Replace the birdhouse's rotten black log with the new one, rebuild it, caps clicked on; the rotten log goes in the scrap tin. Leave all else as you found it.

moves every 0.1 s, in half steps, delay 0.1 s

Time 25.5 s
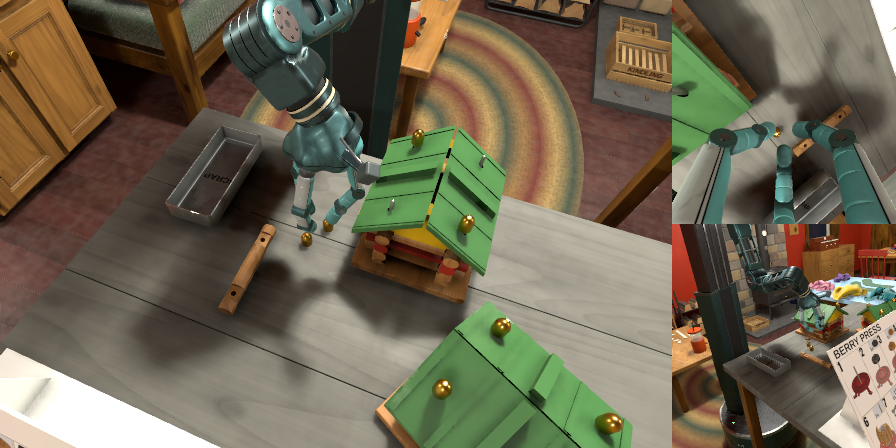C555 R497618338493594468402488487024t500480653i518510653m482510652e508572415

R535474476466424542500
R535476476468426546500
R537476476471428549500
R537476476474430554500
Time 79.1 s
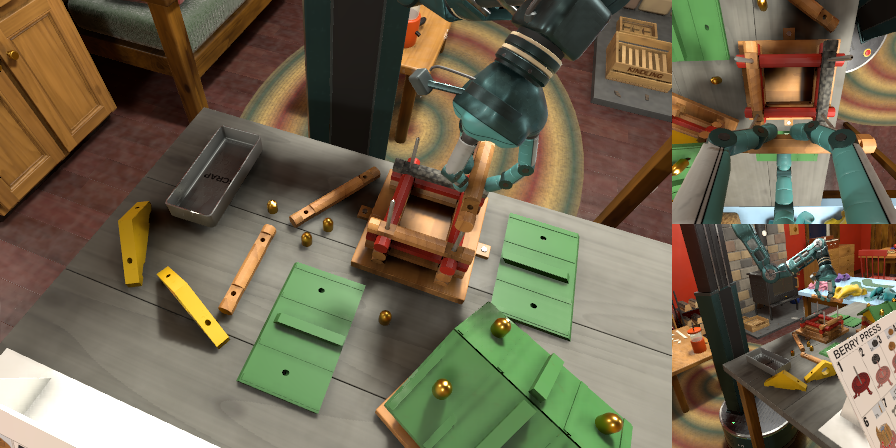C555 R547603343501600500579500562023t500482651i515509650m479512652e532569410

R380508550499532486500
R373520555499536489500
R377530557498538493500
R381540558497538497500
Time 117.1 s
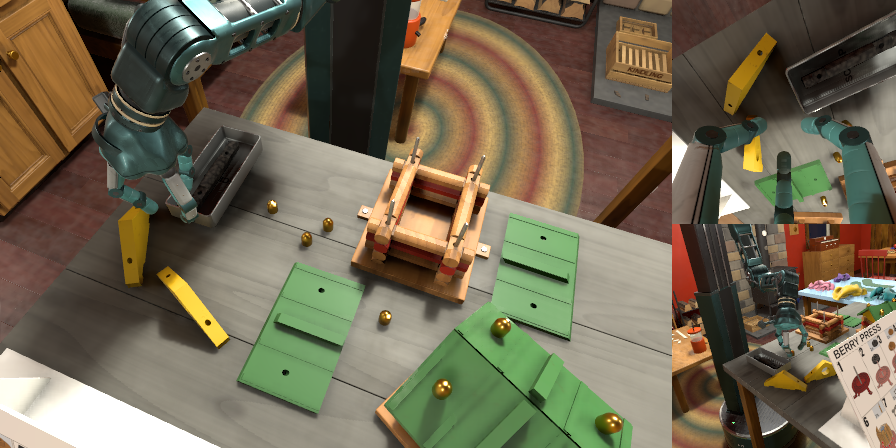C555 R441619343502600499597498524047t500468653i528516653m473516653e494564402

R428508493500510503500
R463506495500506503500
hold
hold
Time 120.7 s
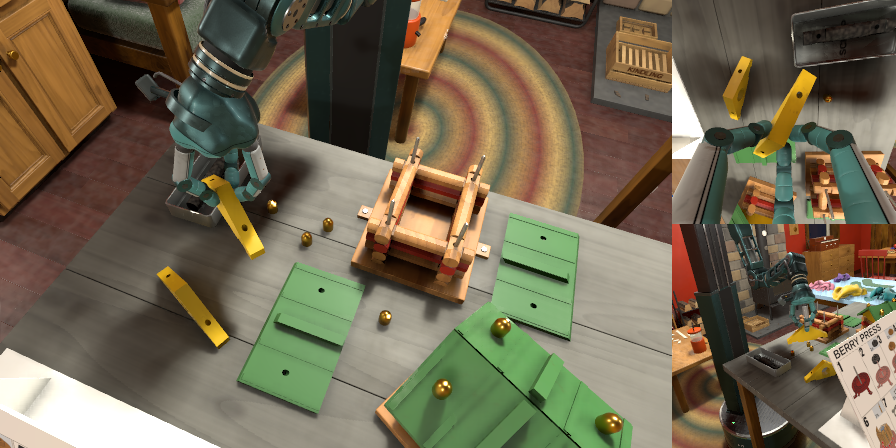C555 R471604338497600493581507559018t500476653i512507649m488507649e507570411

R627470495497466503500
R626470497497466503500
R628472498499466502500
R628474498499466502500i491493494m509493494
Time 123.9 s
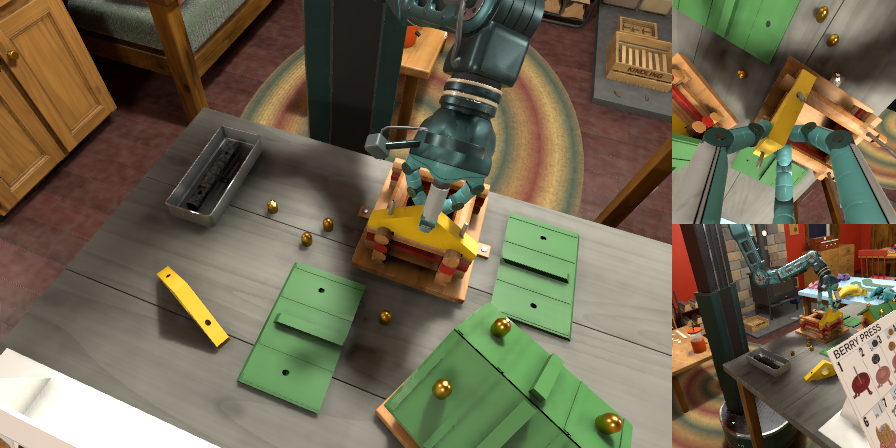C555 R534612336497600494535506593018t500476653i512507649m488507649e524573417

Ri493491494m507491495
Ri493491494m507491495
Rt500511496i496494497m504495497
Rt500502500i499499500m501499500
Rt500499500i501500500m499500500
Rt500499500i502501500m498501500
R498504499t500499499i502501500m498501500
R498504499t500498499i503502500m497502500
Rt500493499i511506501m490506501
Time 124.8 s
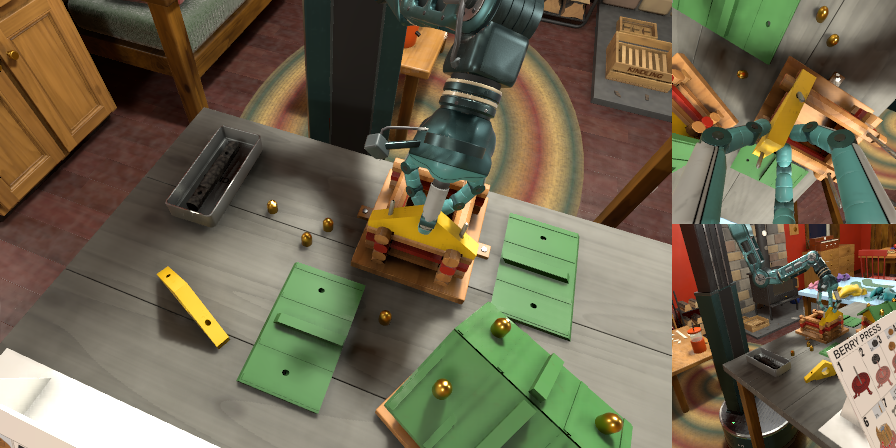C555 R534612336497600494535507593022t500473653i514508649m487508649e524573417

Ri514508502m486508502
Rt500497500i511506503m489506503
Rt500501500
R498490499
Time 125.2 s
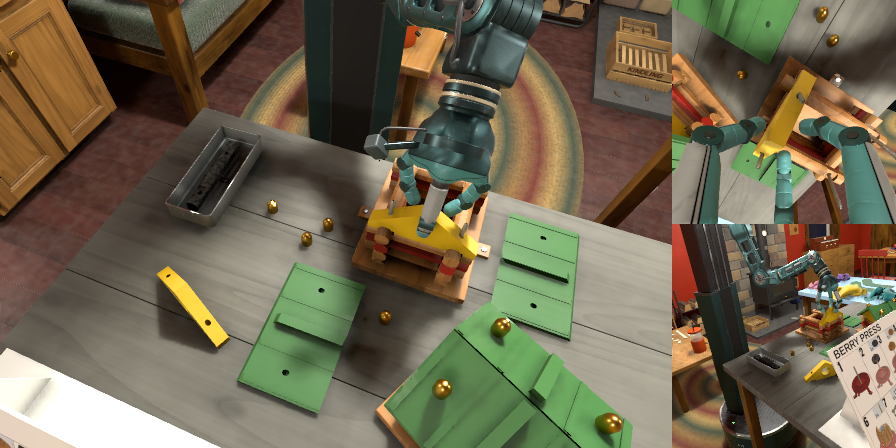C555 R534612336497600494535507593045t500467652i526515652m474515651e524573417

R497462497501502498500
R482438493
R450428483501506498500
R415442472503510497500
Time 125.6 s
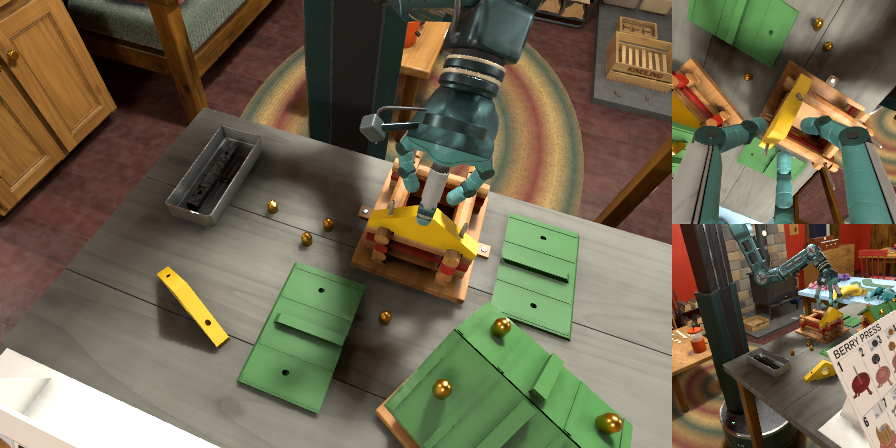C555 R532603335498600494536506593046t500468652i527516652m473515652e524572415

R388472463502514494500
R372502461502516494500
R369524461501518496500
R371536462500518497500
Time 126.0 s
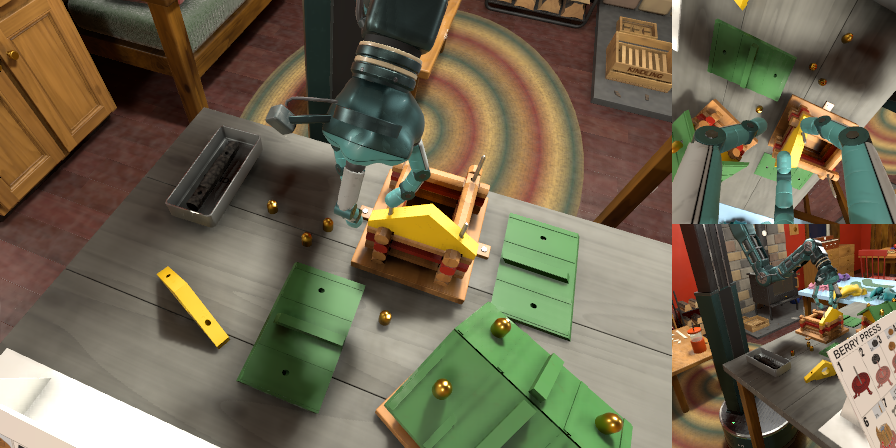C555 R508598328501600496546503589046t500468652i527516652m473515652e518570407

R374544465501516498500
R376550466501518498500
R377554465502518501500
R377558467500518503500
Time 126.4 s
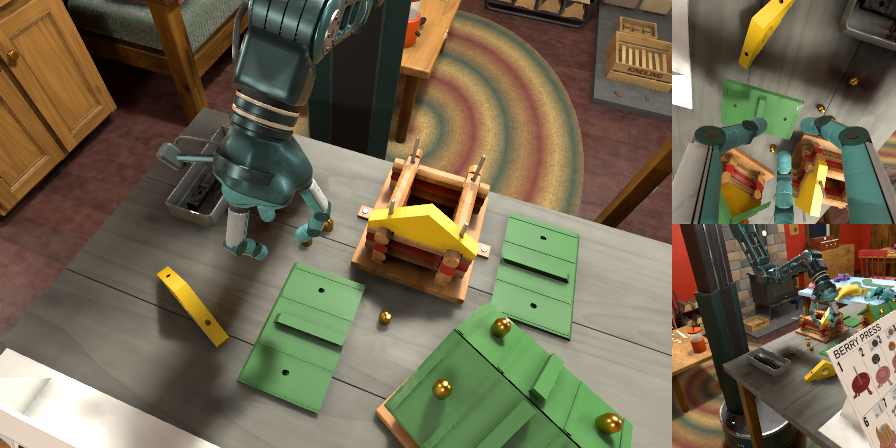C555 R481607321503600497557500582046t500468652i527516652m473515652e508566400

R379558469502520504500
R391556476502520504500
R414544482502516504500
R444532490502512504500
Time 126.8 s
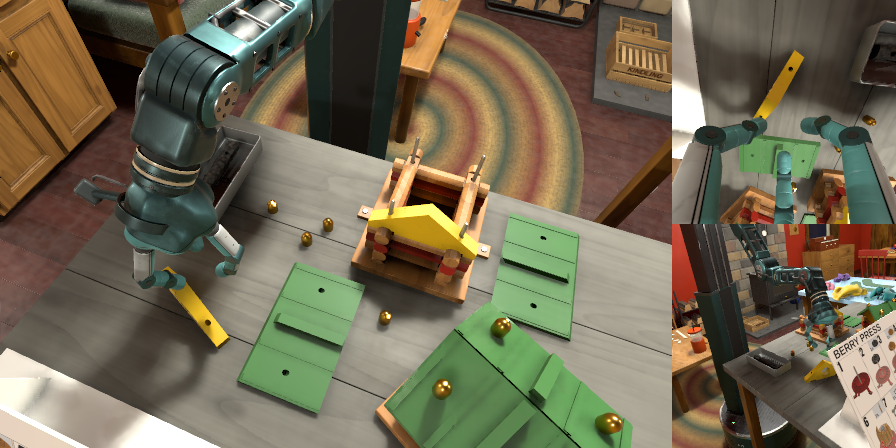C555 R457618317502600500568499573046t500468652i527516652m473515652e497558391

R474516494
hold
hold
hold
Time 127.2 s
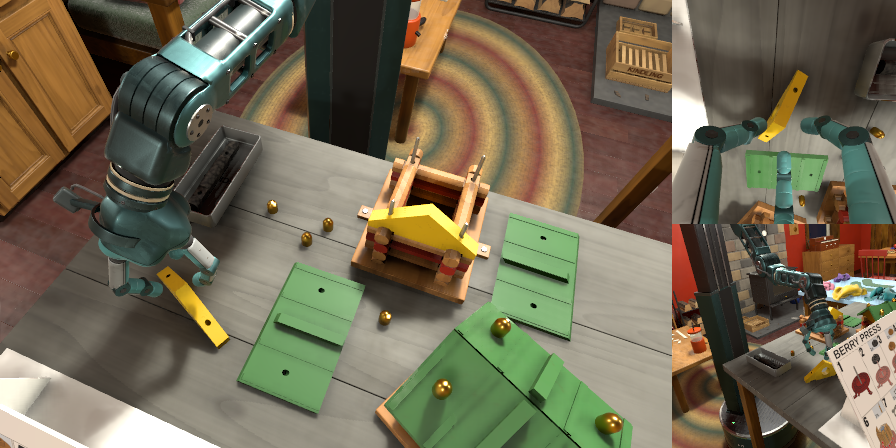C555 R451621316500600500571499571046t500468652i527516652m473515652e492553387

hold
hold
R501504498
R501502498
R501502498
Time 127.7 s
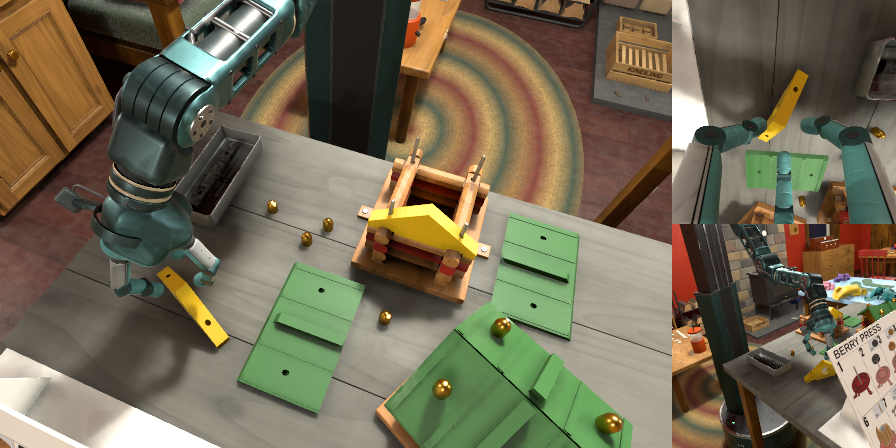C555 R451621316500600500571500571046t500468652i527516652m473515652e492553387

hold
hold
R500520497
R500540497
R500546497
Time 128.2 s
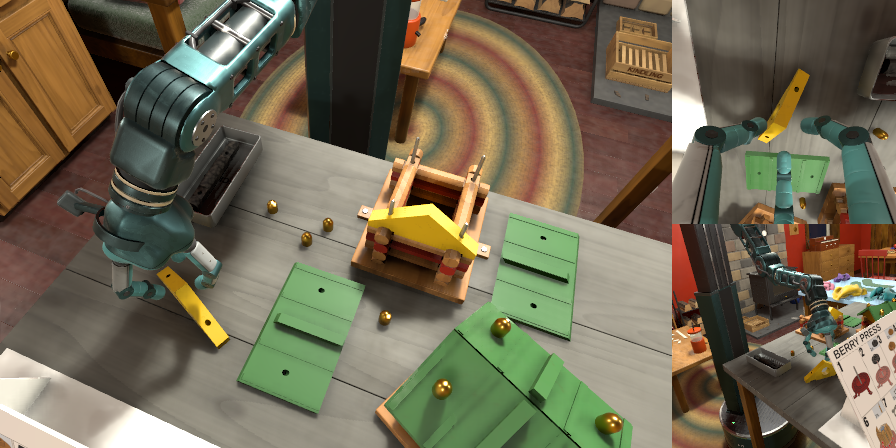C555 R452623315500600500571500571046t500468652i527516652m473515652e492553386

R500542497
R500534500
R500526500
hold
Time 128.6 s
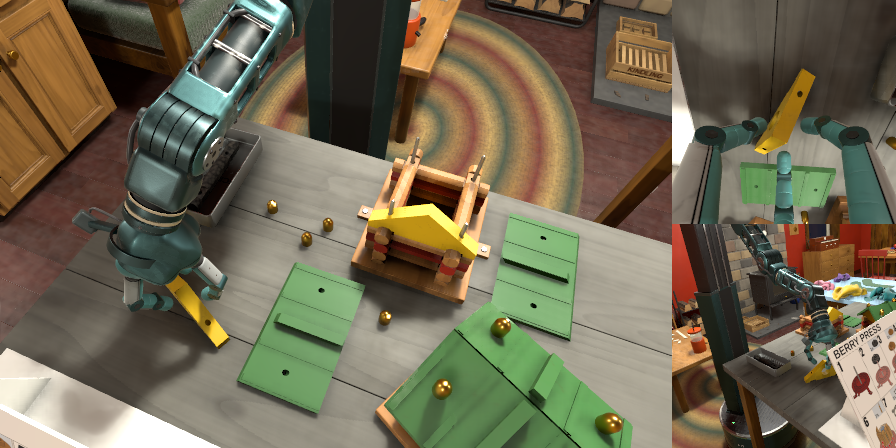C555 R452631315500600500571500571046t500468652i527516652m473515652e491549383

R498506499
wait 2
Rt500503500i498499500m502499500
Rt500508500i493496500m507496500
Rt500512500i490494500m510494500
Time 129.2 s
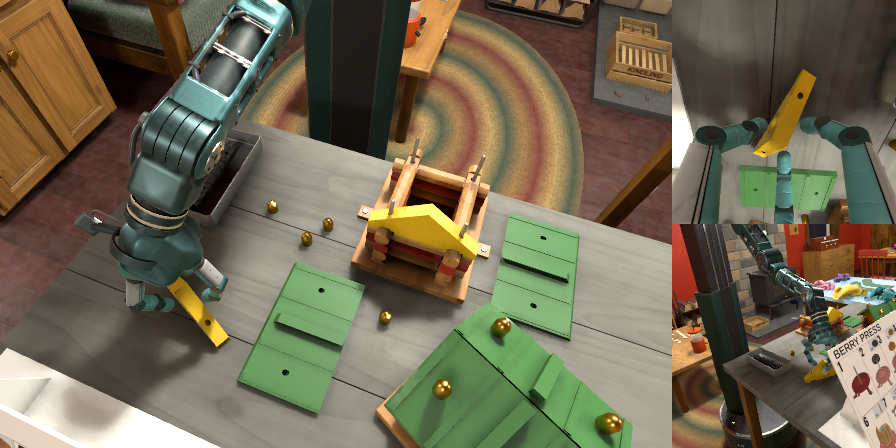C555 R451632315500600500571500571044t500470652i526515653m474515652e490549382

Rt500512500i489494500m510494500
Rt500503499i496498499m504498499
Rt500507496i491495495m508495495
Rt500513493i485491491m515491491
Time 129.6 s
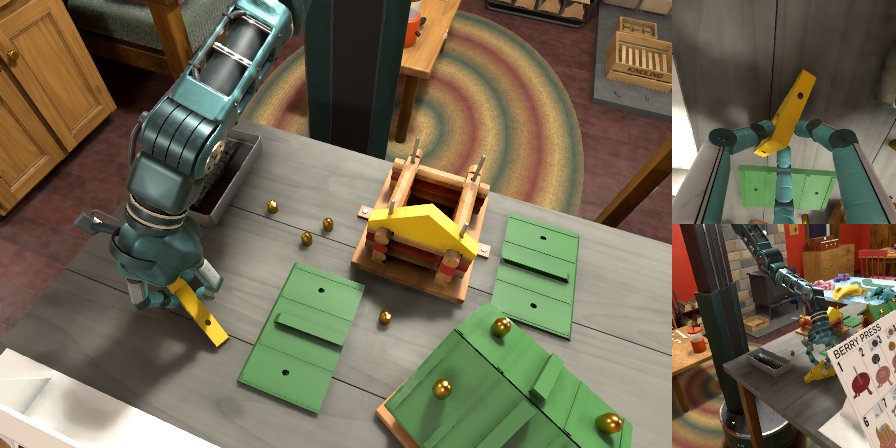C555 R451632315500600500571500571027t500477653i519511653m482511653e490549382

Rt500516493i484491491m515491491
R500498497t500518492m513492493
R503474500t500517493i487493493m512493494
R509448502
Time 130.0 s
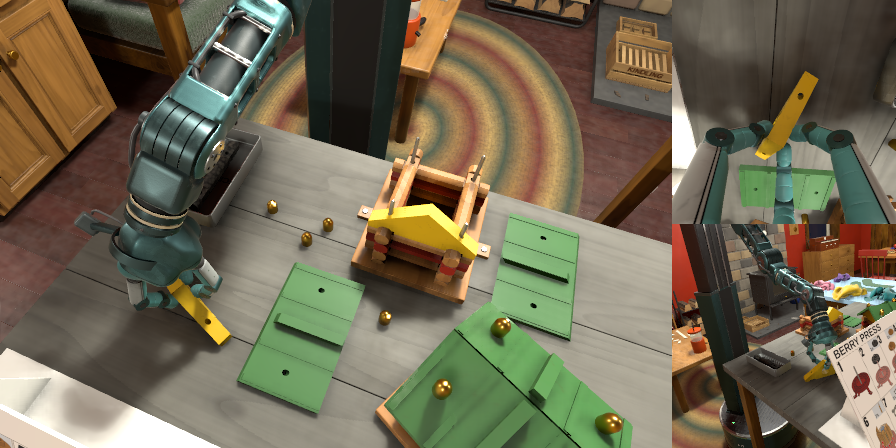C555 R451631315500600500571500571018t500476653i512507649m488507649e490549382

R524434512497498500500
R539430521496496499500
R556430535494494498500
R573430544491492498500
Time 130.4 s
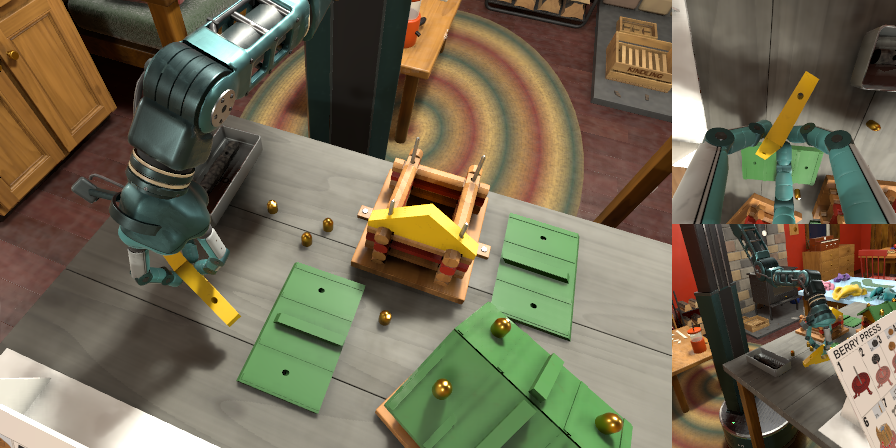C555 R457617318500600498569502572016t500475653i510506649m490506648e496558391

R589436552490490497500
R601444556490488497500
R607452561490488497500
R610460564491488495500
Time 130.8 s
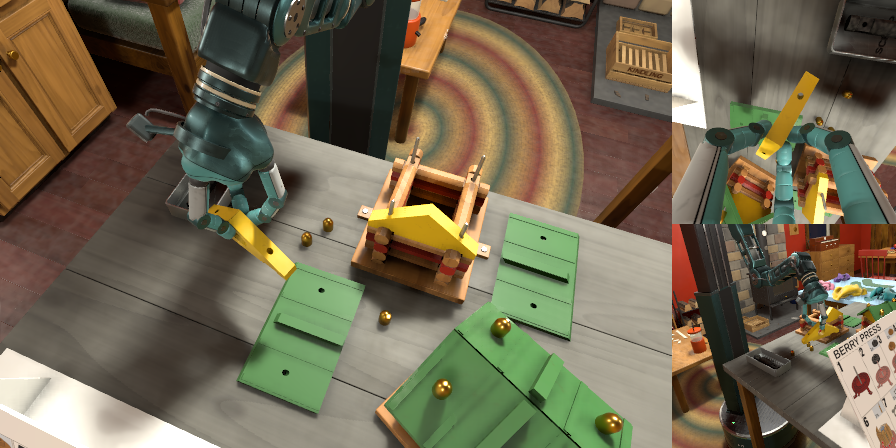C555 R474605327501600491565506576016t500475653i510506648m490506648e506568405

R610466564493486497500
R612472562494486498500
R613478563497486497500
R613482563500486500500
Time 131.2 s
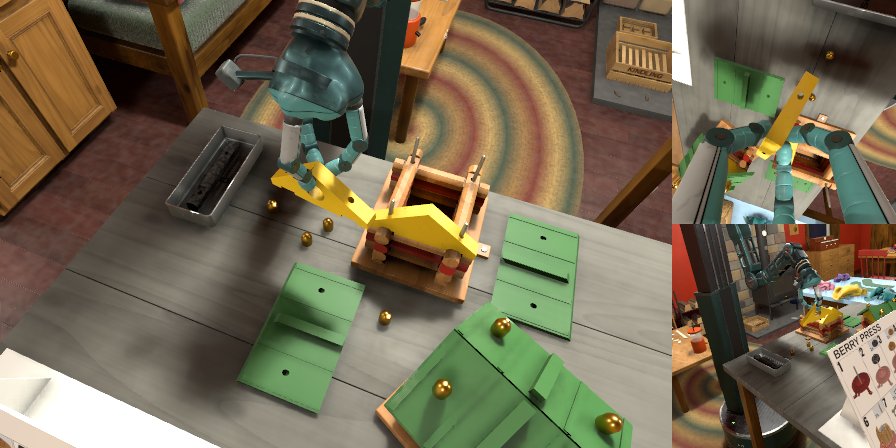C555 R500596341504599484556511582016t500475653i510506648m490506648e515574421

R616486563502484501500
R618490564503484505500
R616496563504484508500
R616502563504484511500
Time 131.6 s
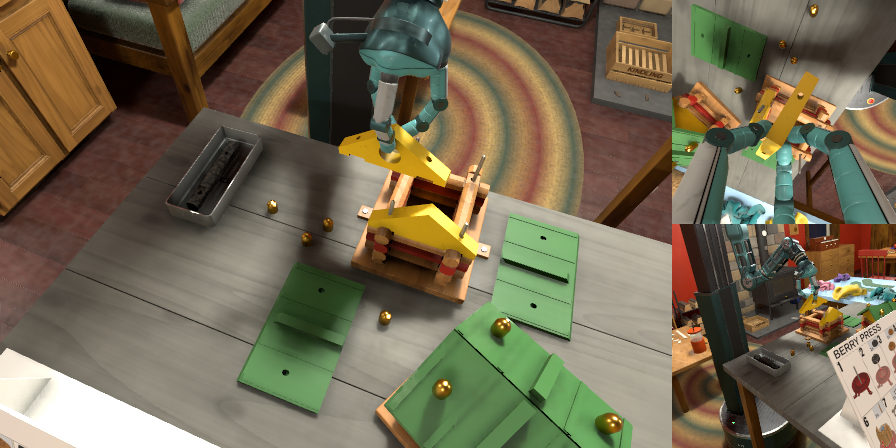C555 R524592355502599485546512588015t500475653i510506648m490506648e519575431

R606508557504486511500
R583516544505488509500
R553518527502492507500
R524512512
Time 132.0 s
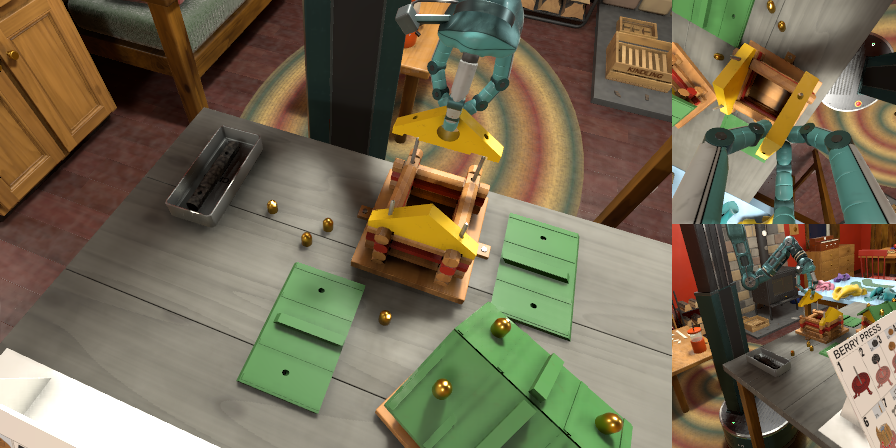C555 R544594365496599488537513592015t500475653i510506648m490506648e521575434

hold
R501502498501500498500
hold
R502504501
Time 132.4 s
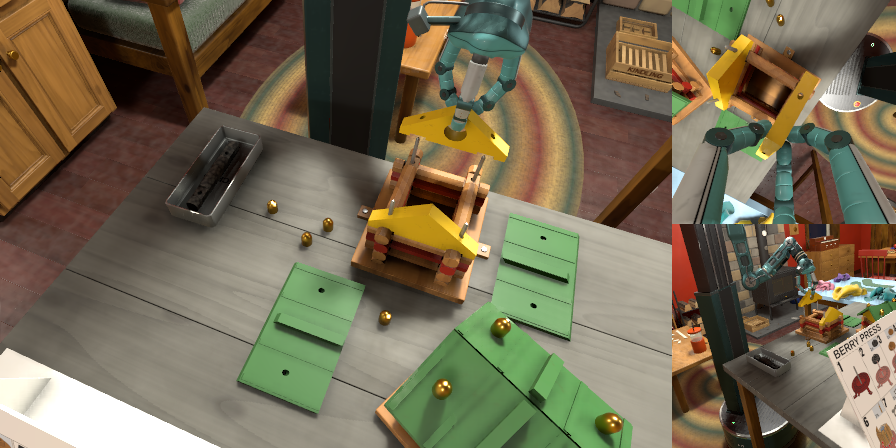C555 R546595366495599488536513592015t500475653i510506648m490506648e521575434

R503510505495498503500
R503514505492498504500
R502514504493500502500
R499514502
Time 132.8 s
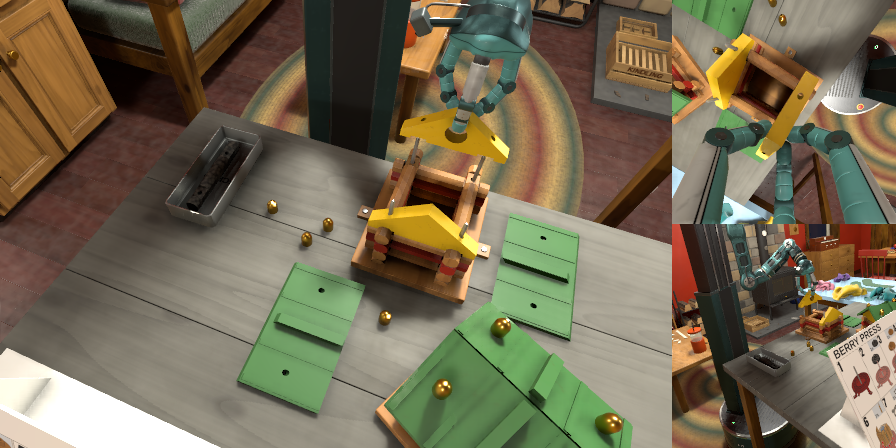C555 R546596366494599484535517592015t500475653i510506648m490506648e520576436

R500514500
R501516498
R501516498
R500522500
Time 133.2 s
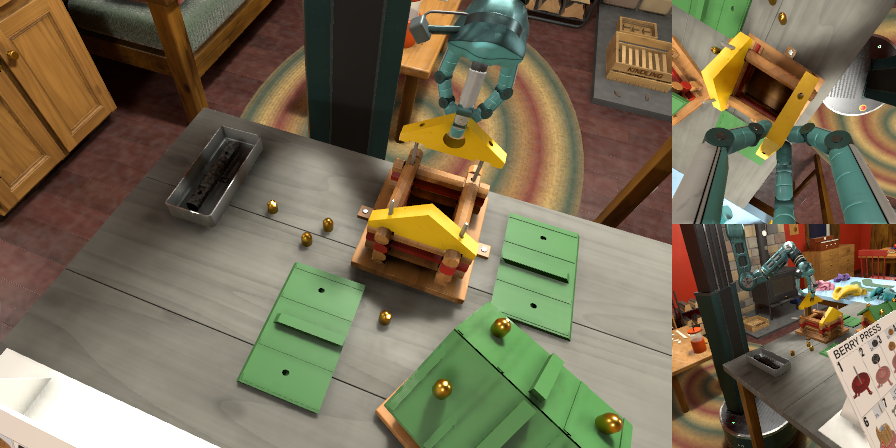C555 R546599366494598483535518592015t500475653i510506648m490506648e518576438

R499536502
R499548502
R500554500
R500548500
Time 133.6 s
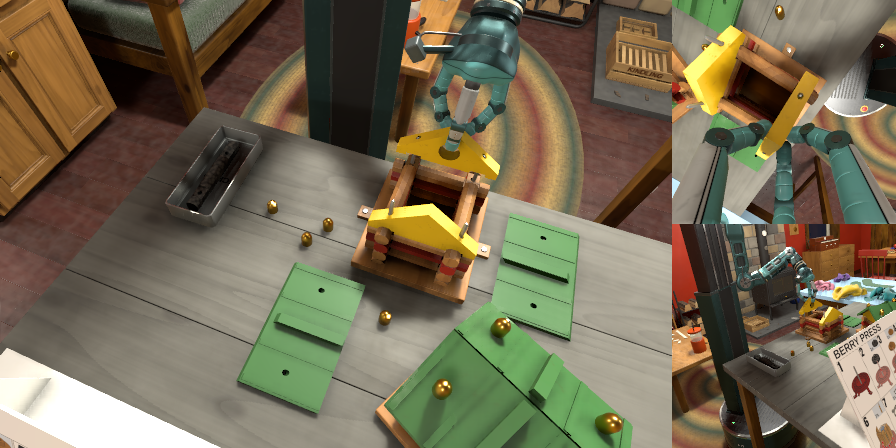C555 R546607367494598484535518592015t500475653i510506648m490506648e517576440

R500530500
R501514498
R500506500
hold
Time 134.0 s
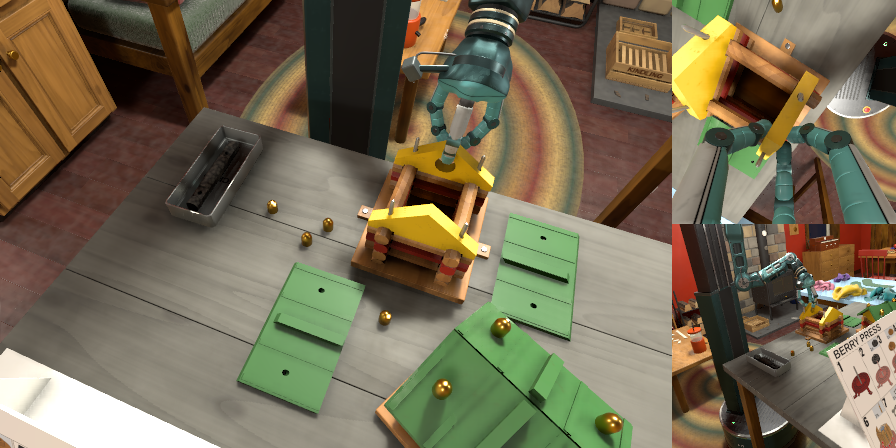C555 R546612366494598483535518592015t500475653i510506648m490506648e515576441

R500502500
hold
Rt500518492i492496495m508496495
Rt500511495i500500499m501500499
Rt500501498i510506503m491505503
Rt500497499i514508504m486508504
Rt500497499i515509504m485509504
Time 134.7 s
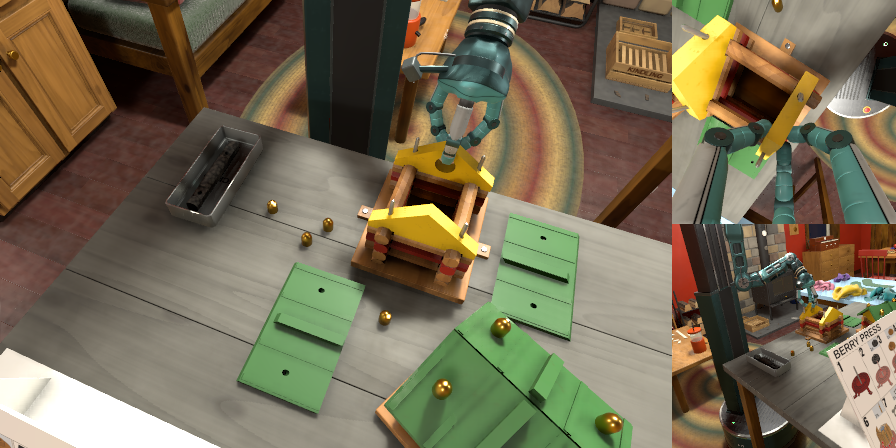C555 R546612367494598483535518592018t500475653i512507648m489507648e515576442

Rt500497500i511506503m487507503
Ri504502501m495503501
Rm500500501
R501492498i499499500m502499500
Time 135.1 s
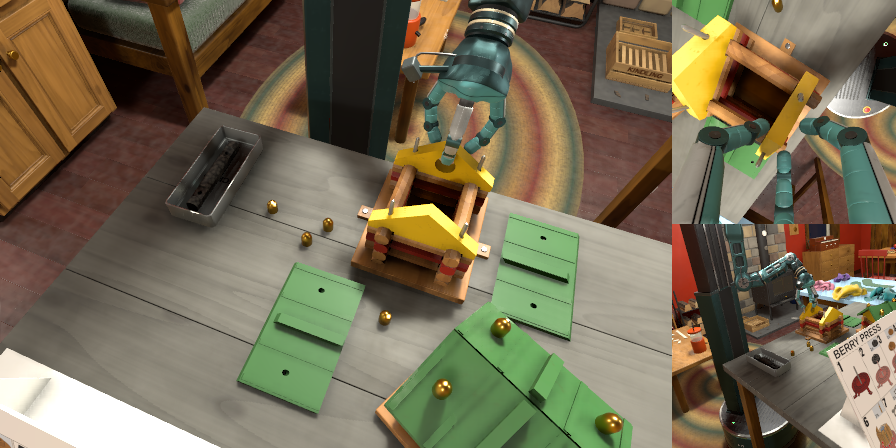C555 R546612366494598483535518592043t500471652i526515653m473515653e515576442

R503464497
R511444483503500500500
R529448454508500499500
R549474427514500499500
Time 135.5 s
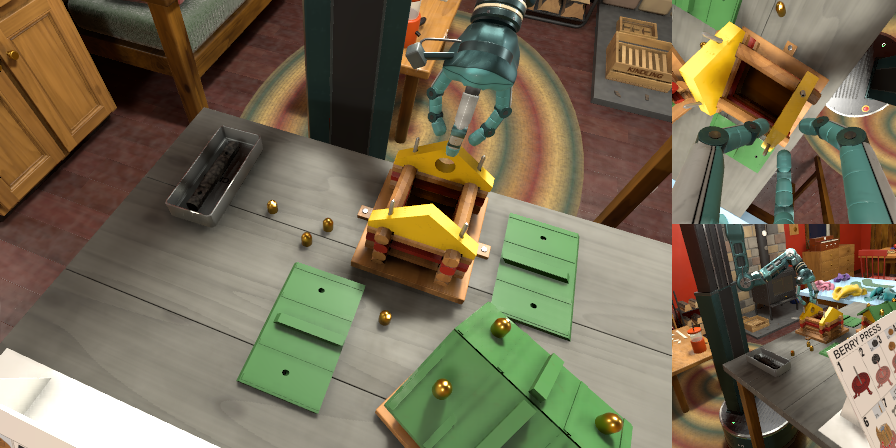C555 R547605365494598484535517592041t500471653i525514653m475515653e518576438

R567512408517500498500
R581546403517502498500
R586568413513502497500
R588580427508500496500
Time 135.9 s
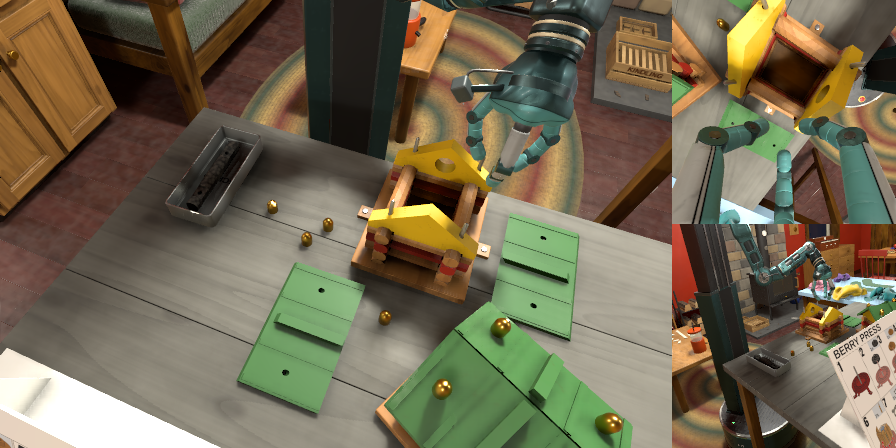C555 R560606348495600495536506593041t500471652i525514653m475515653e533572418

R587588444505500494500
R582586456
R567576472499500494500
R548556485498500493500
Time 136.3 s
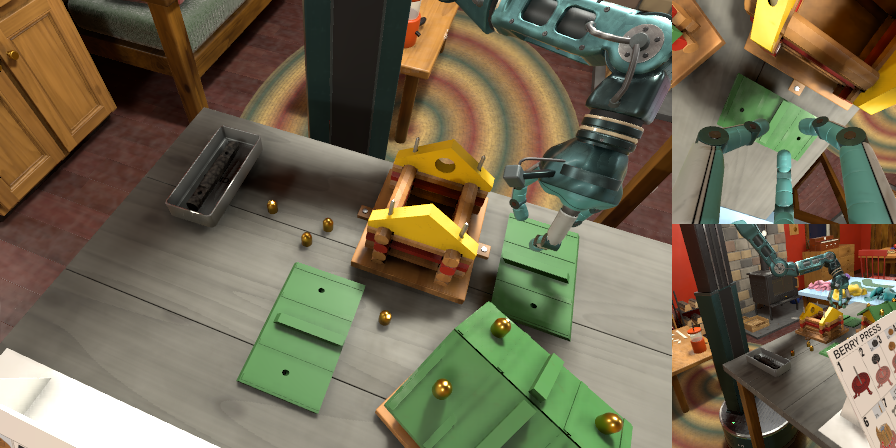C555 R575620336497600501537500593041t500471653i525514653m475515653e545563403

R525532497
hold
hold
hold
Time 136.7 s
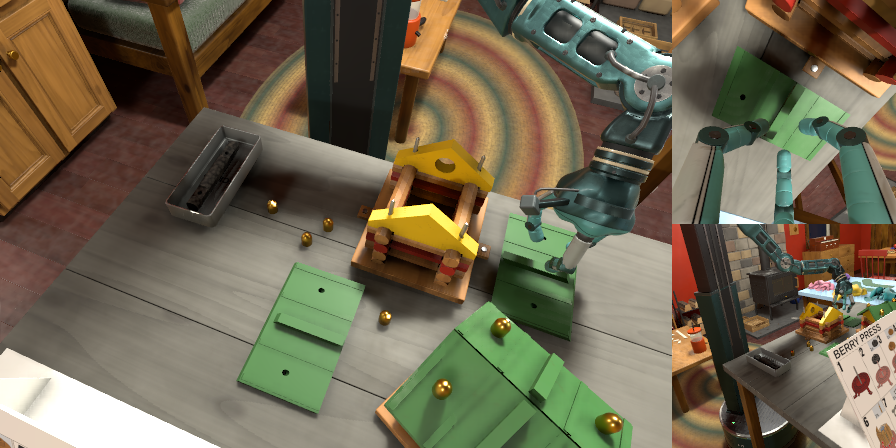C555 R584629333500600500537500593041t500471653i525514653m475515653e549559399

R500522497
R500542497
R500548497
R500544500
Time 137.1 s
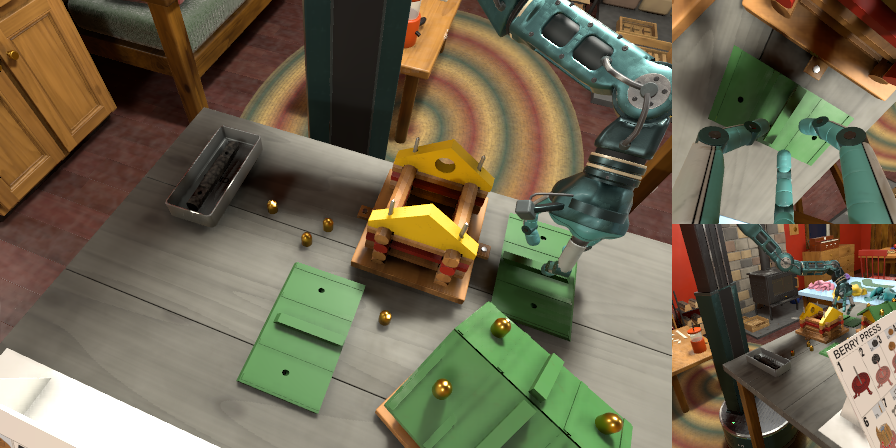C555 R583633332500600500537500593041t500471652i525514653m475515653e550559398

R500534500
R502524501
R501514498
hold
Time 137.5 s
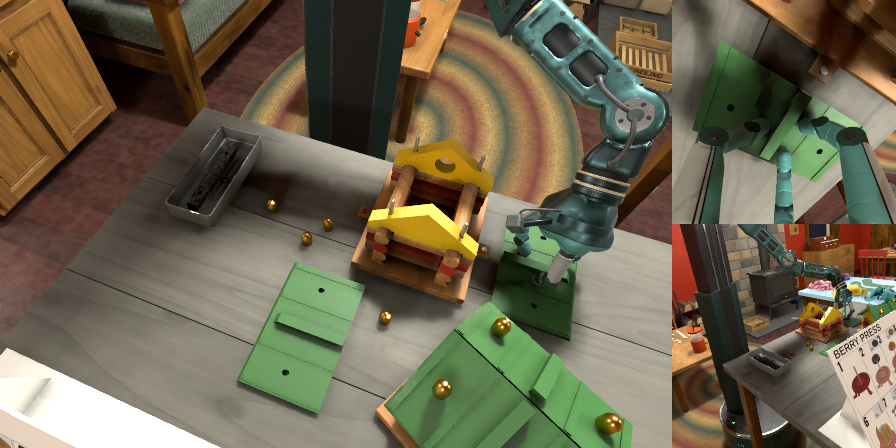C555 R583640333500600500537500593041t500471652i525514653m475514653e552556396

R500508500
Ri499499500
Rt500503500i497498500m503498500
Rt500508500i492496500m508496500
Rt500512500i489494500m511494500
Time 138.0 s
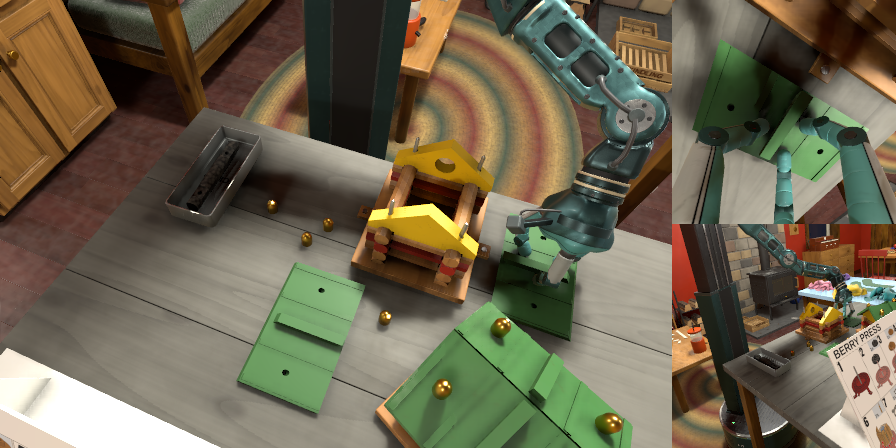C555 R583640332500600500537500593041t500472652i525514652m475514653e552556395

Rt500512500i489494500m511494500
Rt500504499i495497498m505497498
Rt500508496i490494494m510494494
Rt500514492i483490489m517490488
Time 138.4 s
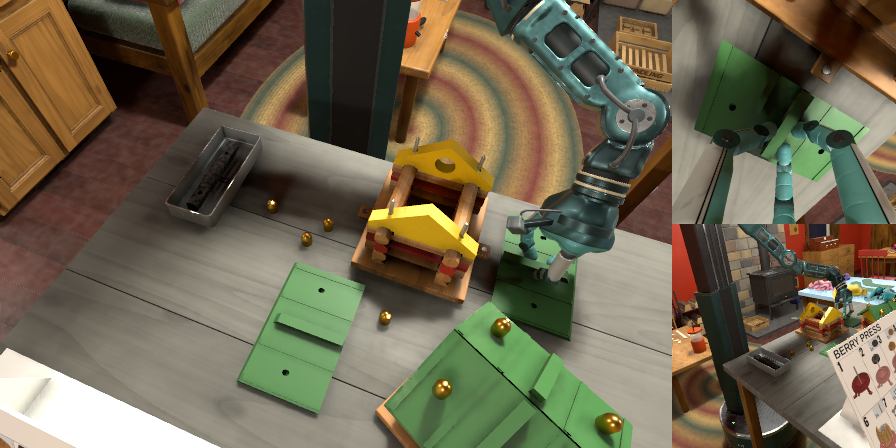C555 R583640332500600500537500593020t500482653i516509653m485509653e552556395

R500508500t500516491i483490489m518490488
Rt500518491i485491491m516491490
Rt500518491i488493493m512492493
Ri490493494m510493494
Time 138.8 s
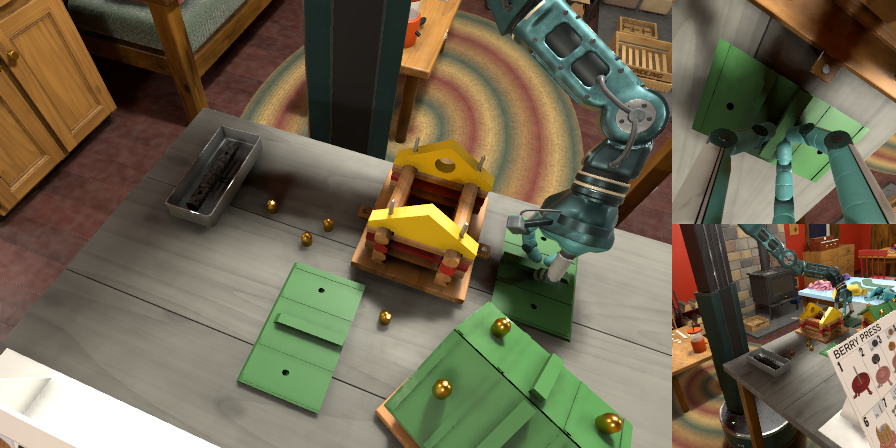C555 R584640332500600499536500593011t500481652i510506649m491505648e552555395

Ri491493494m510493494
Ri491493494m509492494
Ri491492495m509492495
R500502500502502501500t500519491i492492495m509492495
R498476499i492492495m508491495
R497442500502500504500i493492494m508491494
R485404506506500512500t500520490i494491495m507491494
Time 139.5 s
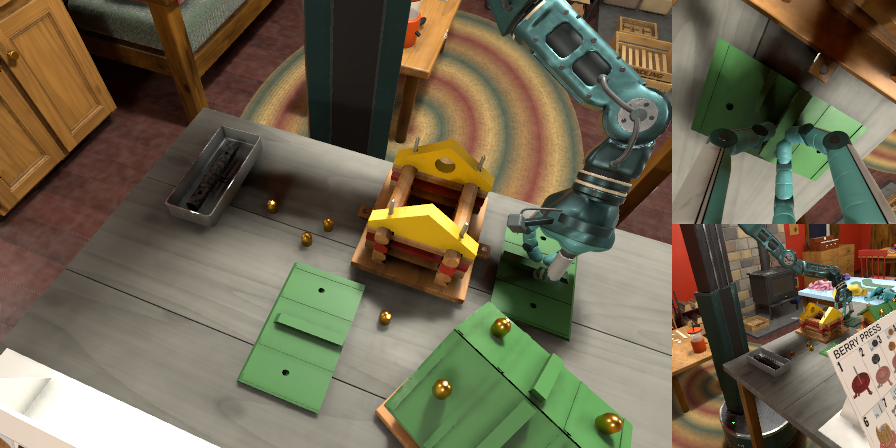C555 R583638332500600500537500593010t500480652i509505649m491505649e552556396

R474380513511500524500i494491495m506491495
R456376519520500539500t500519491i488493492m513493491
R437390526525500551500
R417414533527500555500
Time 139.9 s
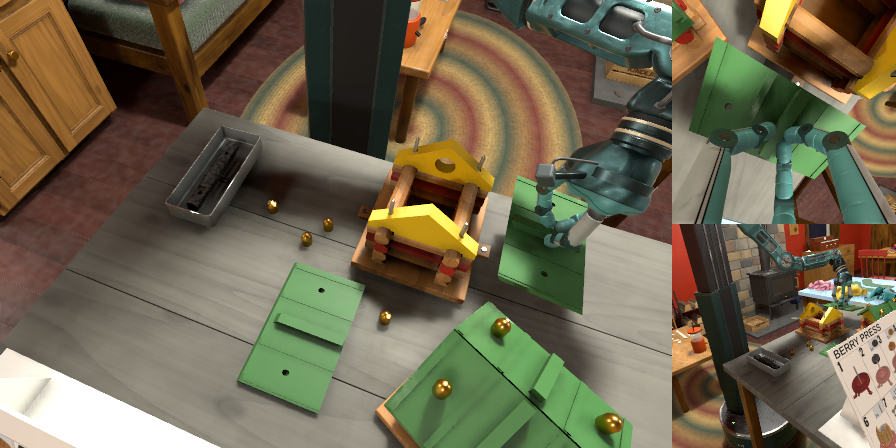C555 R577615335484598508537499593009t500480652i508505648m492505649e551557398

R403438537527500553500
R408466534520502539500
R427488526510502523500i490494493m511493493
R459500513504500511500
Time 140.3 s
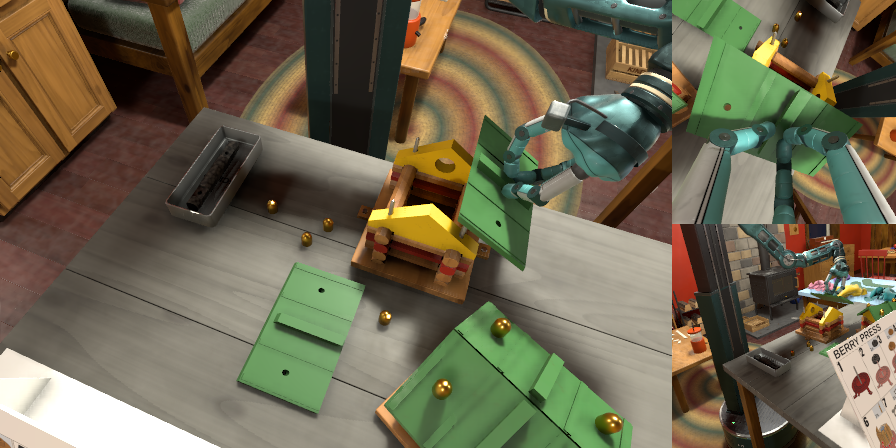C555 R559601343453585524539495592008t500480653i507504648m493504648e551557397

R486504504
hold
hold
R503504500503502500500
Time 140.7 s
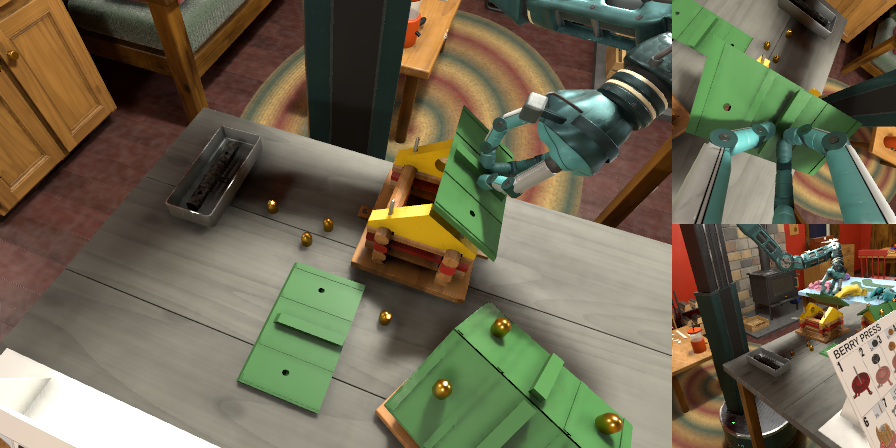C555 R554601345449582526539495592008t500480653i507504648m493504648e549559398

R503506503506504499500
R502508501506504499500
R500510500
R500512500
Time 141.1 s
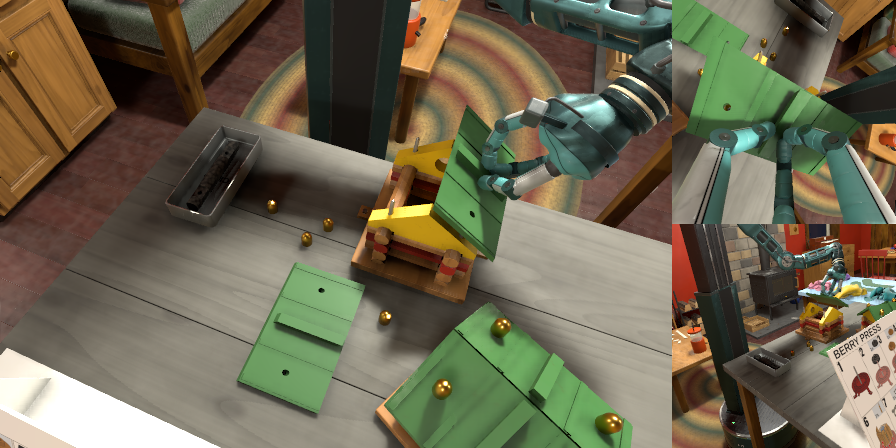C555 R554602345450581529541493591008t500480653i507504648m493504648e550557397

R502514501i490493493m510493493
R500514500i490493493m510493493
R500514500i491493493m510493493
R500514500i491493493m510493493
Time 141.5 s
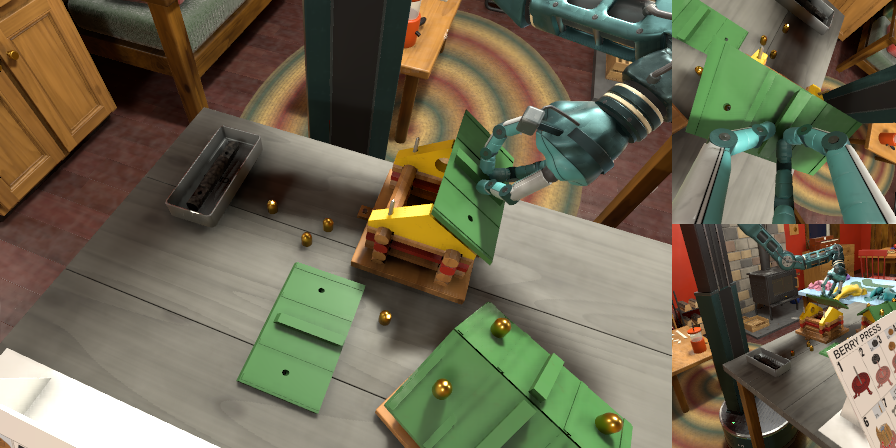C555 R554604345450581529541492591008t500480653i507504648m493504648e550557397

R500516500i491493493m510493493
R501526498i491493493m510493493
R500536500i489494493m512493492
R500530500
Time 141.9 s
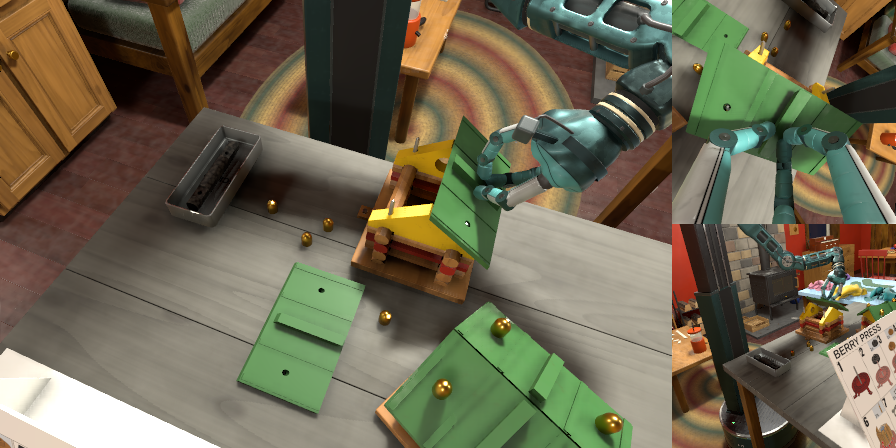C555 R554608345450581530541492591008t500480653i507504648m493504648e550557397

R500518500
hold
hold
hold
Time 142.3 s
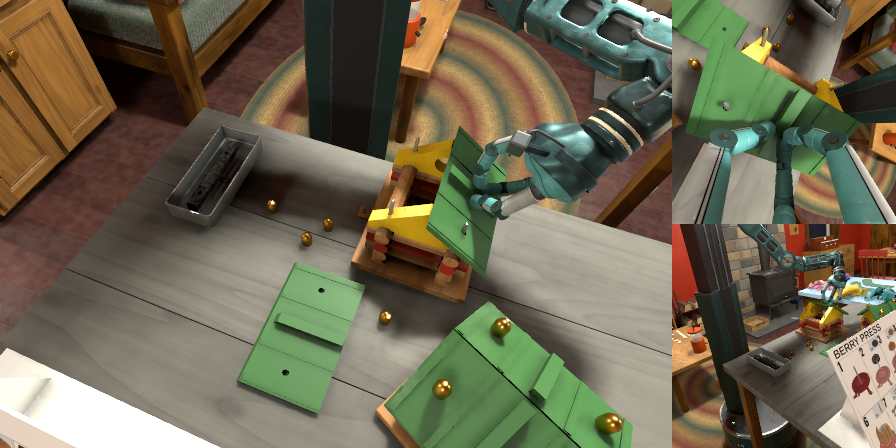C555 R554612345450581530541492591008t500480653i507504648m493504648e550557396

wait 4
Rt500517492i492495494m509495494
Rt500507496i502501499m499501499
Rt500496499i513508503m487508503
Rt500492500i517510505m483510505
Rt500491500i518510505m481511505
Rt500494500i510506502m490506502
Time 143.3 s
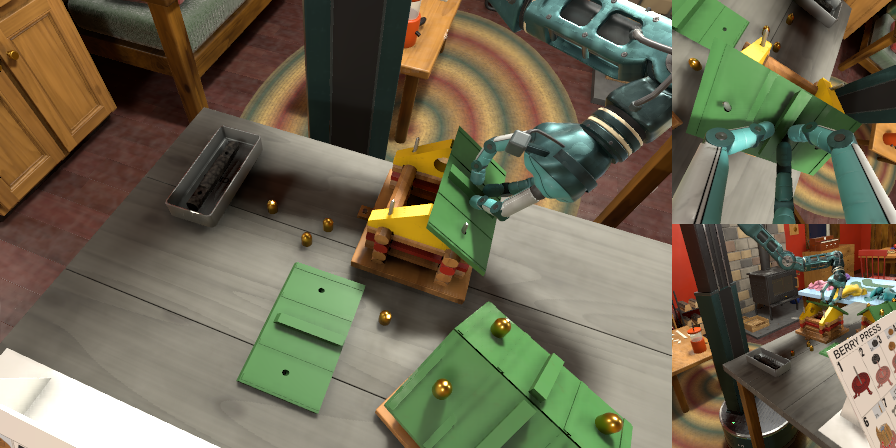C555 R554612345450581529541492591024t500477652i516509650m484509650e550557396

Rt500499500i503502500m497502500
hold
R497488500
R493462497500500497500
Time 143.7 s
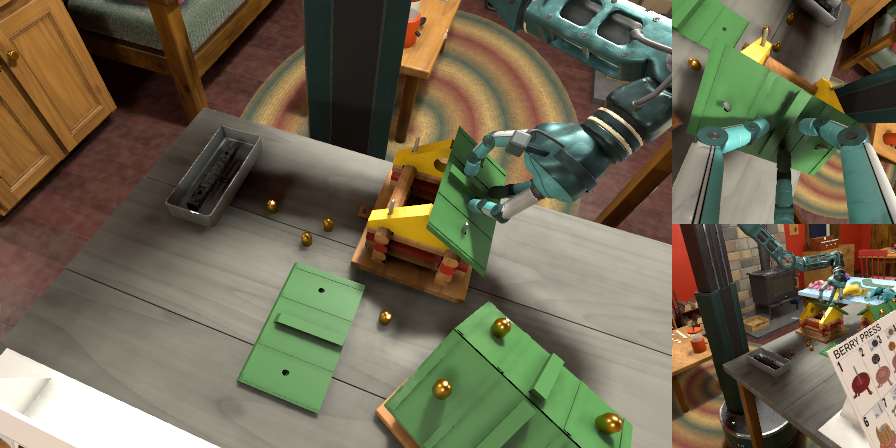C555 R554612345450581529541492591041t500471652i525515652m475515652e550557396

R471444485499500492500
R438438462499502482500
R408450446499502473500
R390470436496502466500
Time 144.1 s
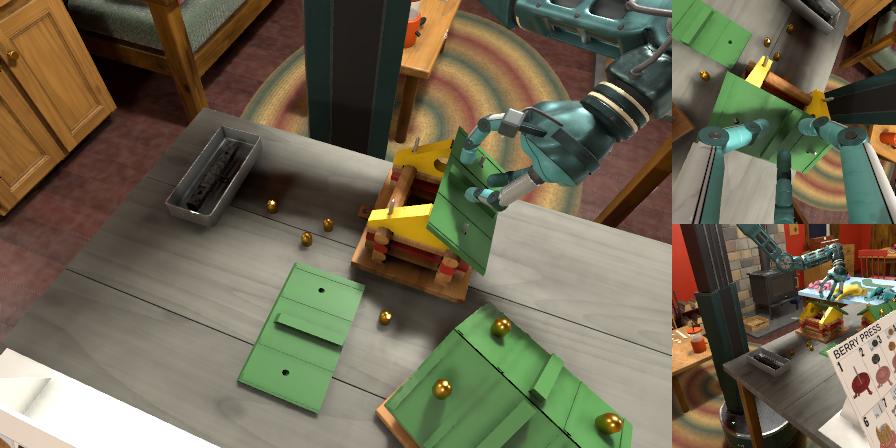C555 R548601342455585529541490591041t500472652i525514652m475514652e545559396

R385490432492502465500
R386506431486502466500
R388520432484500469500
R392534433481498472500
